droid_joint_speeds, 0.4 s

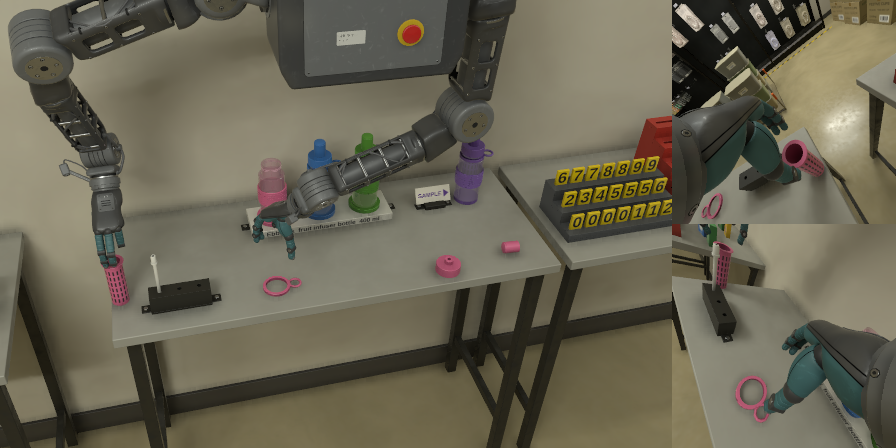R joints 4 6 -97 80 -33 -55 75, 94 163 118, -3 5 -100, 78 62 1, 86, tips 15 -3 125, 23 97 125, 6 98 125, -10 40 66. L joints 5 77 -69 90 -100 65 14, 111 531 155, 0 1 -100, 100 2 0, 66, tips 15 -6 124, 24 -87 126, 6 -87 125, -10 -40 66. Torso joints 739. Base. Camera -1210 346 1213, 76 -19 -62, -23 -97 1

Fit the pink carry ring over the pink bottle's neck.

[0.03, -0.26, -0.19, -0.71, -0.13, 0.40, 0.05, 0.10, 0.000, 0.000, 0.000, 0.000, 0.000, 0.000, 0.000, 0.000, 0.000, 0.000, 0.000, 0.000, 0.00, 0.00, 0.00, 0.00, 0.00, 0.00, 0.00, 0.32, 0.000, 0.000, 0.000, 0.000, 0.000, 0.000, 0.000, 0.000, 0.000, 0.000, 0.000, 0.000, -0.001, 0.000, 0.000, 0.000]
